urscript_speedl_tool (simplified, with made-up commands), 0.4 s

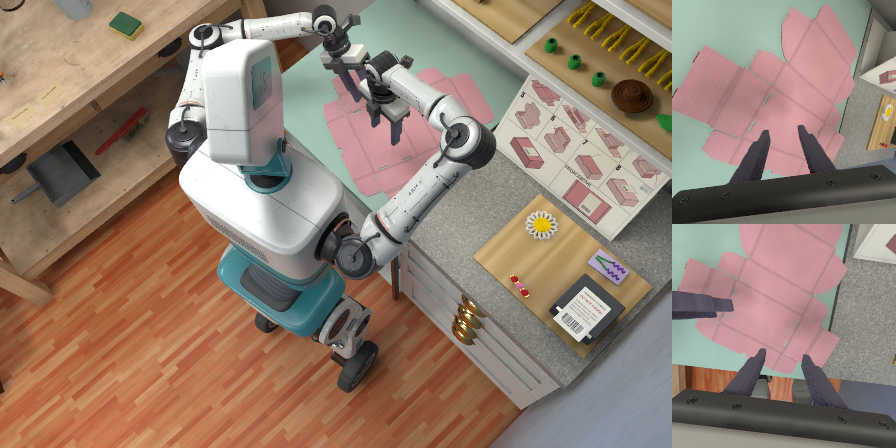R -7 1360 831, 0 100 0, 65 0 -76, 64. L -59 1434 990, 35 89 -30, 80 -45 -40, 50. Base. Camera 1530, -9 92 39, 100 10 0

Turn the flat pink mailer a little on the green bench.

right: speedl(in_tool([-0.014, 0.005, 0.118, 0.00, 0.01, 0.16]), a=5)
right: rq_move(155)
left: speedl(in_tool([-0.005, -0.037, -0.015, 0.78, 0.01, 0.76]), a=5)
left: rq_move(155)
set_base([0.000, 0.000, 0.000])
